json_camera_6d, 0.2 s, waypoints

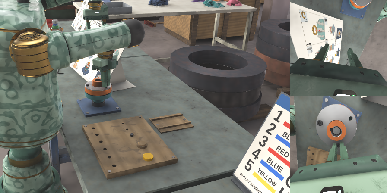R -166 -55 1438, -4 90 42, 54 -34 77, 11. L -230 -293 1615, 0 93 35, -92 13 -36, 59. Base. Camera 683, 4 -90 -43
{"right": {"position": [-0.166, -0.055, 1.438], "rotation": [-0.841, -0.257, 0.476, 0.540, -0.340, 0.770], "gripper": 0.011}, "left": {"position": [-0.230, -0.293, 1.615], "rotation": [0.388, 0.328, -0.861, -0.922, 0.135, -0.364], "gripper": 0.059}, "base": [0.000, 0.000, 0.000]}

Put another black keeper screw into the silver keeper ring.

{"right": {"position": [-0.166, -0.053, 1.439], "rotation": [-0.606, -0.358, 0.710, 0.794, -0.229, 0.563], "gripper": 0.021}, "left": {"position": [-0.229, -0.293, 1.615], "rotation": [0.388, 0.328, -0.861, -0.922, 0.134, -0.364], "gripper": 0.059}, "base": [0.000, 0.000, 0.000]}
